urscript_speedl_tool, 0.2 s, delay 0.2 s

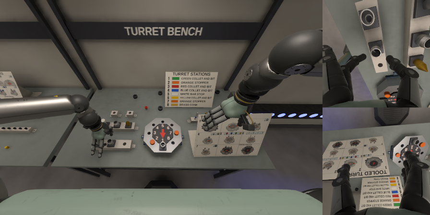R 264 396 241, 0 100 0, -100 0 0, 126, tips 0 -75 145, 23 74 147, 0 74 147, -23 74 147. L -329 632 275, -1 100 -1, 29 1 96, 48, tips 0 33 145, 23 -100 131, 0 -32 147, -23 -100 132. Base. Head 0 50. Camera 750, 0 77 64, 100 0 0

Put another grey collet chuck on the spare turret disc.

speedl(in_tool([0.000, 0.000, 0.000, 0.00, 0.00, 0.00]), a=5) # right
rq_move(0) # right
set_thumb([0.000, 0.000, 0.000]) # right
set_index([0.000, 0.000, 0.000]) # right
set_middle([0.000, 0.000, 0.000]) # right
set_ring([0.000, 0.000, 0.000]) # right
speedl(in_tool([0.003, -0.005, 0.034, -0.01, -0.04, -0.04]), a=5) # left
rq_move(175) # left
set_thumb([0.000, -0.022, -0.005]) # left
set_index([0.000, 0.000, 0.000]) # left
set_middle([0.000, 0.031, -0.005]) # left
set_ring([0.000, 0.002, 0.007]) # left
set_base([0.000, 0.000, 0.00])
set_head([0.00, 0.00])
